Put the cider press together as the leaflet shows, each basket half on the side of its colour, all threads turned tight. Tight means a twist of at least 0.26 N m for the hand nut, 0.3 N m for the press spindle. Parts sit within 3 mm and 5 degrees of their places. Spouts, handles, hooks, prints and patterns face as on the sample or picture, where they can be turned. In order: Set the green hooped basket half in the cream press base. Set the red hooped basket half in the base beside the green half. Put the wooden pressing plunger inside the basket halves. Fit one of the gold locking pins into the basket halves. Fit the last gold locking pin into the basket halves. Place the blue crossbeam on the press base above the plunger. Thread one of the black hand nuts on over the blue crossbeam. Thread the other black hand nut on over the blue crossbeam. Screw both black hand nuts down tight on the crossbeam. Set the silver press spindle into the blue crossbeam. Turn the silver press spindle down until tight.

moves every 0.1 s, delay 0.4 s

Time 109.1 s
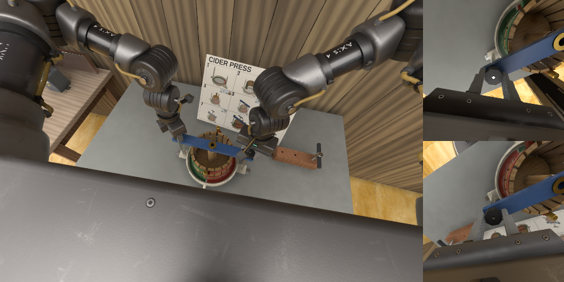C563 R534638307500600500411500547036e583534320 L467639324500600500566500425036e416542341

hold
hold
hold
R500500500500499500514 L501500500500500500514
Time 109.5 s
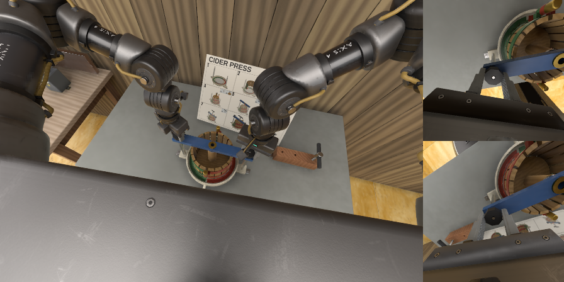C563 R534638307500600500412500547036e583534320 L467639324500600500577500436036e416543341

L501499500
R500499500
R501497500500499501500 L500498500
R500490499 L500494500
R501482501500501500500 L500489501
R504477508500507500500 L498481503501498499500
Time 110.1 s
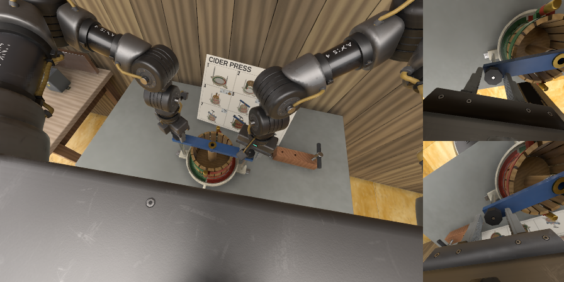C563 R534638307500600500411500546050e583534320 L468639324500600500577500436050e416543341

R509477515500514500500 L494476508501496498500
R517484518500519500500 L486479521501493496500
R523493517500520500493 L477487533502490493520
R526498515500520500500 L469494537503486491500
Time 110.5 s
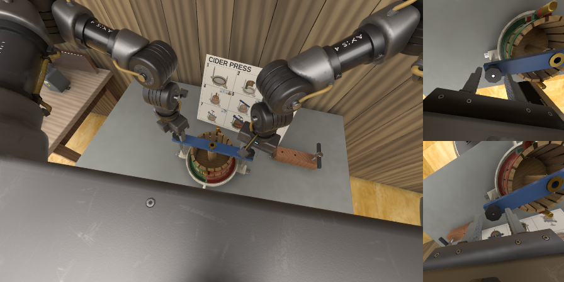C563 R534633307499600500412499547050e584531320 L467636325500600500577500436050e416541341

R525499512500520500500 L464498533503485490500
R525499509500521499500 L462501524503484489500e442510467
R525500506500521500500 L463504516502484489500
R524500504500520500500 L465507507501484489500
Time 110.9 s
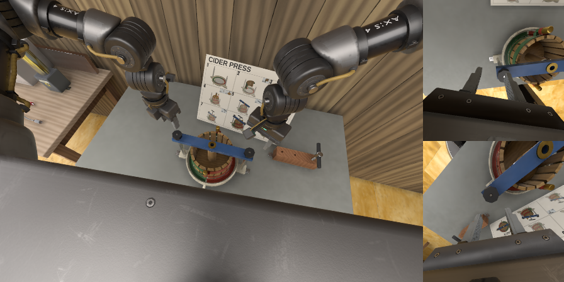C563 R540628313499600500424499565050e592526316 L462629332505600502582497443050e403536336

R524500502500520500500e521497489 L467509502501485490500
R523500502500520500500 L471511501501488491500
R523499502500520500500 L475512501501490493500
R523500501500520499500 L482510503500493495500
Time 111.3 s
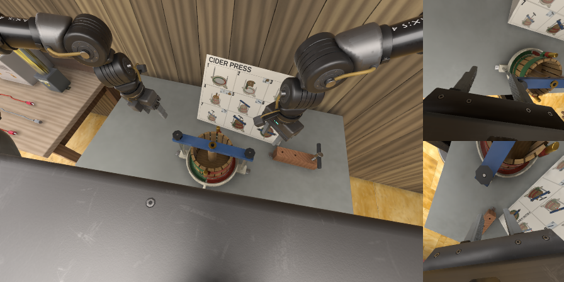C563 R551628317499600500446499584043e603526312 L447629343519598508591486462070e379540323

R523500500500520499500 L489507504500496497500
R522500500500520500500 L495504503
R521500500500520500500
R521500499500521500500
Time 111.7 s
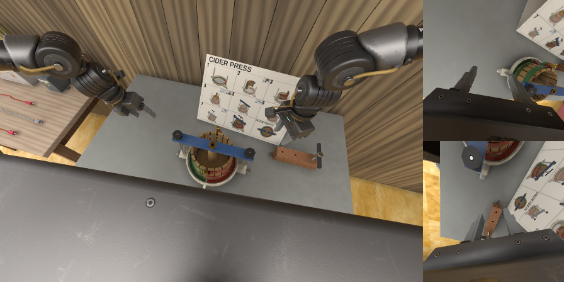C563 R560627319499600500472500596043e612525308 L435633344529595514594474479070e364546308

R520500498500521500500
R520500498500520500500
R520500497500520500500
R519501497500520500500e513499488
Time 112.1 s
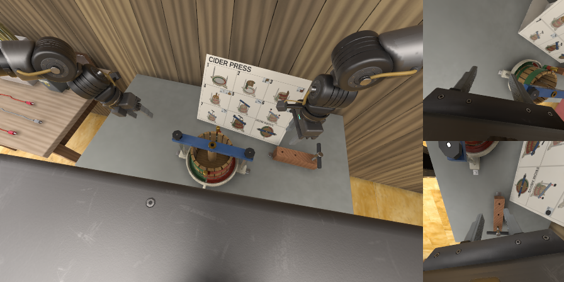C563 R570628319499600500504500600043e619526303 L432635345531594515594471482070e361548305

R519501496500520500500
R518501496500520500500
R518501495500520500500
R518502495500521500500
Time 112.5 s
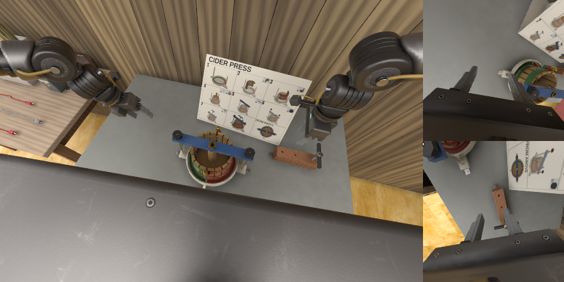C563 R578628318499600500533500594043e626527298 L432635345531594515594472482070e361548305

R518502495500520499500
R518503495500520499500
R517504495500520500500
R517505496500520500500e516514485
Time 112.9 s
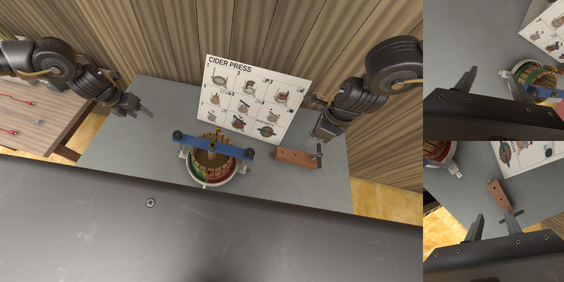C563 R586628316499600500558500581043e632528292 L432635345531594515594472482070e361548305

R518505497500520500500
R518506497500520500500
R518508498500520500500
R518510499500520500500
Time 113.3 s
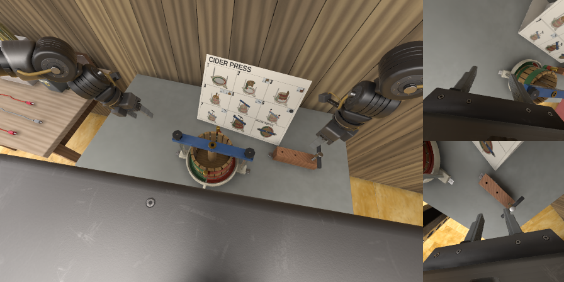C563 R593630314500600500579500561043e638530287 L432635345531594515594472482070e361548305

R518511501500520500500
R518512502500520499500
R518515501500521499500
R517519501500521500500
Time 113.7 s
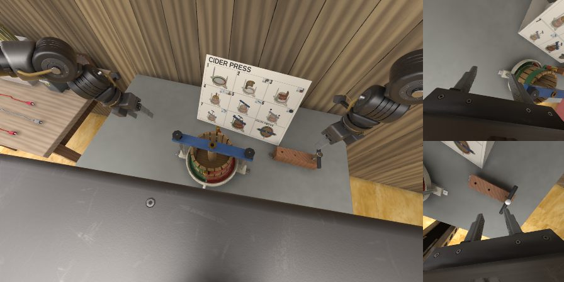C563 R600633313500600500593500536043e643535282 L432636345531594515594472482070e361548305

R515523501500520500500
R512527501500520500500
R509528501501518500500
R505525501501513500500
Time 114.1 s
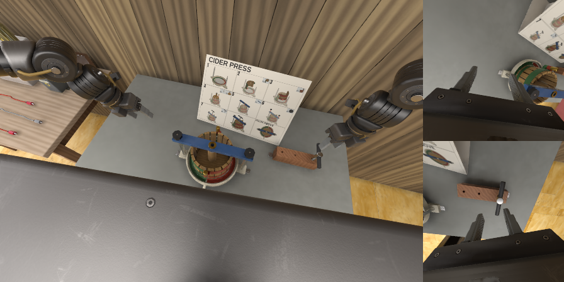C563 R608638314500600500600500507043e646539278 L432636345531594515594472482070e361548305

R502520500500508500500e499517501
R500511500500504500500e500511500
Re500505500
R500500500
